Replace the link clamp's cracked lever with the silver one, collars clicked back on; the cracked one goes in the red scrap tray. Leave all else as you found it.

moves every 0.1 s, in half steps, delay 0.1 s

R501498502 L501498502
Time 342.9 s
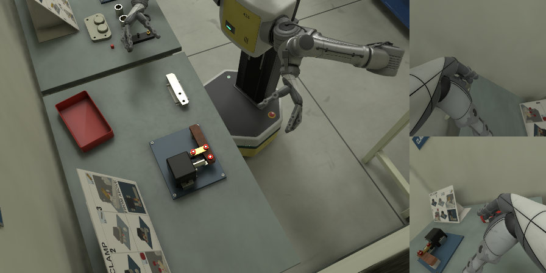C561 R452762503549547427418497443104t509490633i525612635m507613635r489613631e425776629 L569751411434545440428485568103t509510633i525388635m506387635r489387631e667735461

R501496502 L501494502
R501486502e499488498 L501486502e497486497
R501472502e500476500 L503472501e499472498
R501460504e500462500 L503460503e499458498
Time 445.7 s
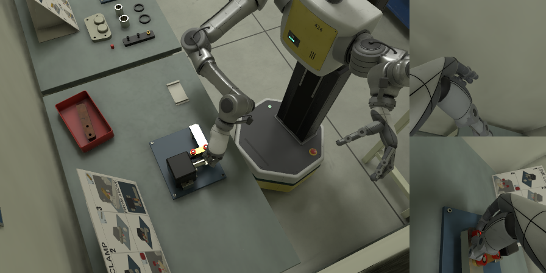C561 R517802398468595506482500402004t517537622i518566623m507548568r489547560e503763502 L610710353428545447435485574103t509510633i525388635m506387635r489387631e713694393

hold
hold
Rt500504499i500496499e499492496
R499498503t500500501i500499500
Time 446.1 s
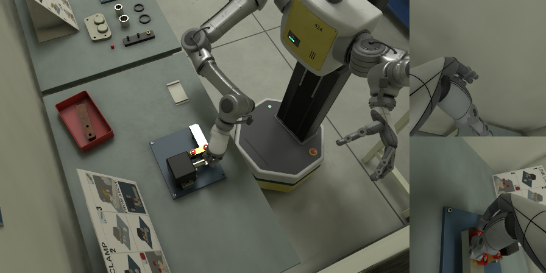C561 R517802398468595506482500402004t517537622i518566623m507548568r489547560e503763502 L610710353428545447435485574103t509510633i525388635m506387635r489387631e713694393

R499496503t500499500i500501500
hold
Rt500499499i500501499
Ri500501500
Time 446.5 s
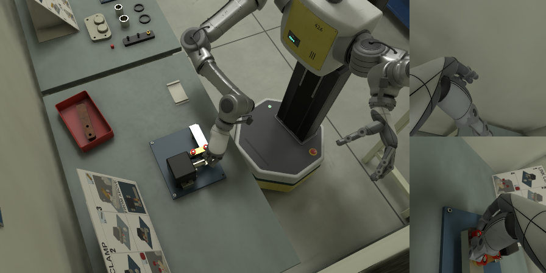C561 R517802398468595506482500402007t517535622i518568623m507548568r489547560e503762502 L610710353428545447435485574103t509510633i525388635m506387635r489387631e713694394

R499492503t500498500i500502500
R499486503
R499486503m500499502r500499502
Rt500499500m500499506r500498505
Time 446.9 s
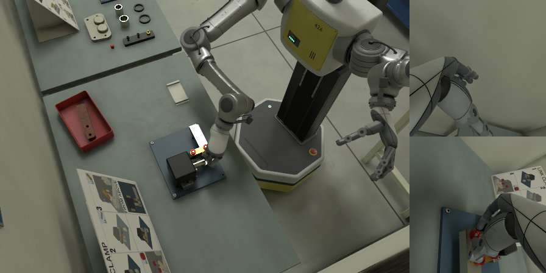C561 R517801398468595506482500402010t517533622i518570623m507548568r489547560e503761502 L610710353428545447435485574103t509510633i525388635m506387635r489387631e713694394

Rt500499500m500498508r500499506
Rt500501500i500499500m500500510r500497509
Rt500504500i500496500m500500507r500498507
hold
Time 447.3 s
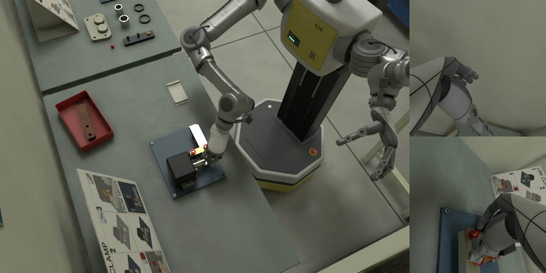C561 R517800398468595506482500402009t517533622i518569623m507547578r489544569e503761502 L610710353428545447435485574103t509510633i525388635m506387635r489387631e713694394

Rt500504500i500495500
Rt501504500i501495500
Rt501504500i501495500
Rt500504499i501496498
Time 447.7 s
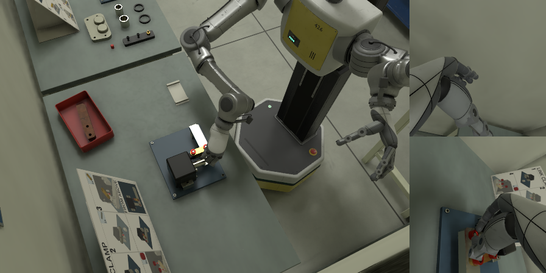C561 R517800398468595506482500402003t517537622i519565624m507547580r489543571e503761502 L610710353428545447435485574103t509510633i525388635m506387635r489387631e713694394

Rt501514495i502487493m500500497r500500497
R499502504t501510496i502490495
R499506504t501512496i502489495m500500496r500500497
R501514504t501513495i502488494m500500497r500500497
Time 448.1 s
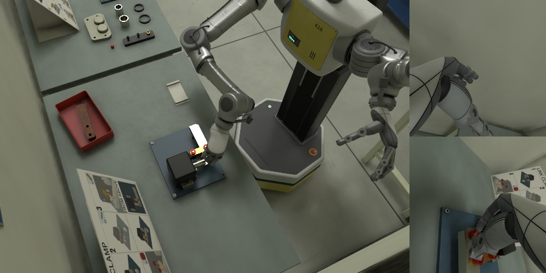C561 R517800398468595505482499402002t517537622i519564624m507547577r489543569e503761502 L610710353428545447435485574103t509510633i525388635m506387635r489387631e713694394

R501520504t501514495i502487494m500500497
R501524504t501515495m500500497r500501498
R499524504t502515495i503485494r500501498
Rt502516494i503484493m500501498
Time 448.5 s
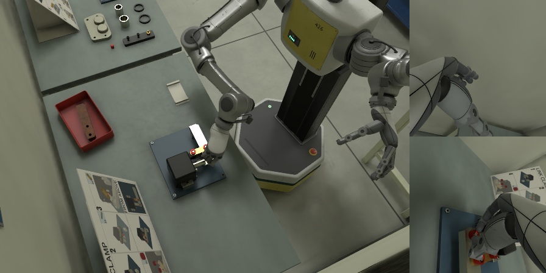C561 R517801398468595505481499402002t517537622i519564623m507547573r489544566e503762502 L610710354428545447435485574103t509510633i525388635m506387635r489387631e713694393

R501514504t502517494r500501498
R501506504t502517493i503483492
R501498504t502518493
R501492504t502519492i504482491m500500499
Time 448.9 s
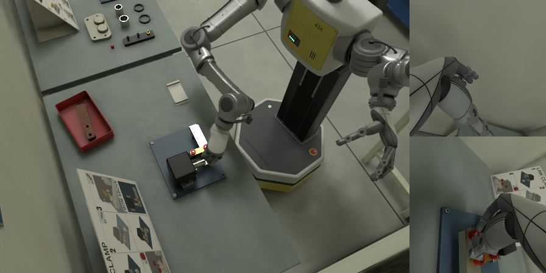C561 R517801398468595505482499402003t517537622i519564623m507548572r489545564e503762502 L610710353428545447435485574103t509510633i525388635m506387635r489387631e713694393

R501490504t502520492i504481491r500500499
Rt502520491i502480489
Rt503521490m500500499
Rt503522490
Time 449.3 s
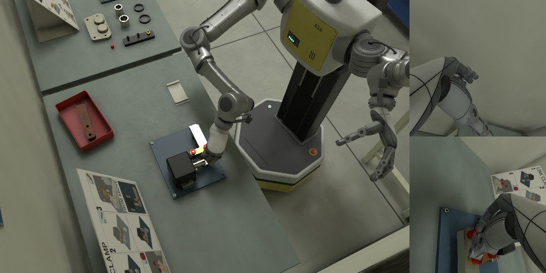C561 R516800398468595506481500402002t517538623i519564624m507548571r489545563e503761502 L610710353429545447435485574103t509510633i525388635m506387635r489387631e713694394

Rt502517493i503484492
R503496503t501506498i501494498
R503498503t500499500i500500499m500500501
Ri500501500
R503496503t500500499i500499500
R501478502i500499500
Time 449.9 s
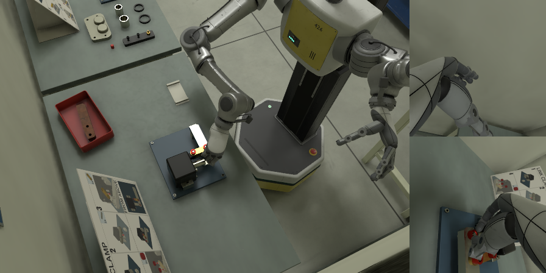C561 R517800398468595506482500402003t517537623i518565624m507548571r489545563e503761502 L610710353428545447435485574103t509510633i525388635m506387635r489387631e713694394

R499458504500498500500t500498500i500501500
R497436522500492500500t499494500i499505499m500500502r500499502
R491424543500484500500t499491500i499508500m500501503r500499505
R485422566501476502500t499490500i499510500m500500506r500499506e452454563
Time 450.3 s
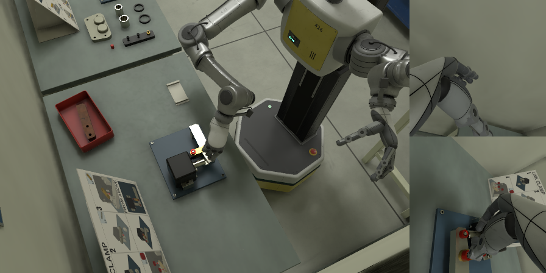C561 R516791401468595504485500401007t517534623i518567624m507548572r489545564e501758503 L610710353428545447435484574103t509510633i525388635m506387635r489387631e713694394

R480432585501468502500t499490500i499511500m500499506r500499505e448456583
R478440590501466502500t498489500i499511500r500499503e450458595
R480446583500468500500t498489503i499511503m500499503r500500502e461464589
R484456565502476499500t497489506i499510507
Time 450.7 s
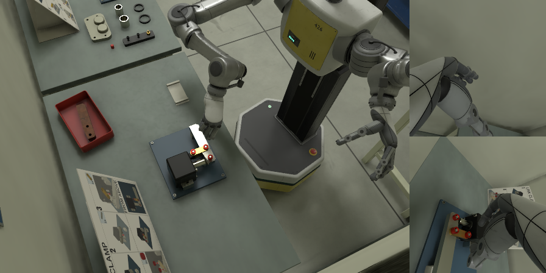C561 R512776418466594495510499401029t515520623i517583625m507547579r489543570e488747523 L610710354428545447435485574103t509510633i525388635m506387635r489387631e713694394

R490470546502484499500t498491507i500506507r500500501
R496484525502492499500t498493506i500505505
Rt499496503
Rt500499501
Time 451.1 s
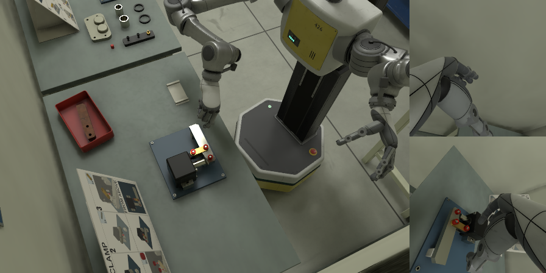C561 R510772424466594494518500402043t512510631i516591632m507547580r489543571e486744530 L610710353428545447435485574103t509510633i525388635m506387635r489387631e713694394

hold
hold
hold
hold
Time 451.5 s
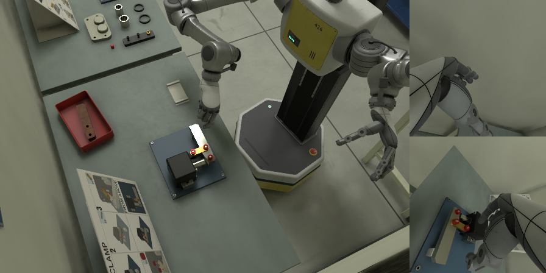C561 R510772424466594494517500402043t512510631i516592633m507547580r489543571e486744530 L610710353428545447435485574103t509510633i525388635m506387635r489387631e713694394

R499500504
hold
hold
hold
hold
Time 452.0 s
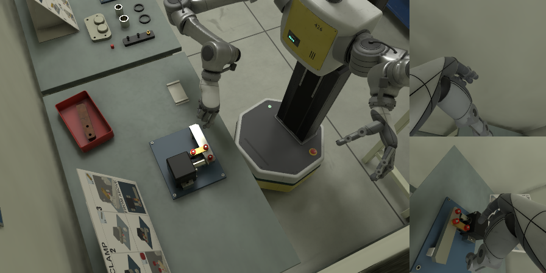C561 R510772424466594494517500402043t512510631i516592633m507547580r489543571e486744530 L610710353428545447435485574103t509510633i525388635m506387635r489387631e713694394

hold
hold
hold
hold
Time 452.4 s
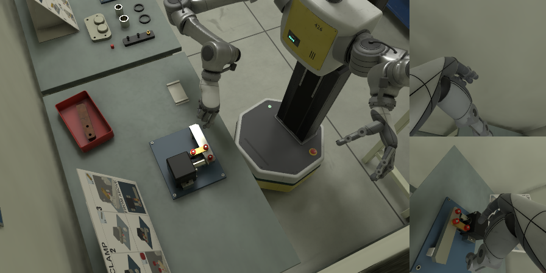C561 R510772424466594494517500402043t512510631i516592633m507547580r489543571e486744530 L610710353428545447435485574103t509510633i525388635m506387635r489387631e713694394

done
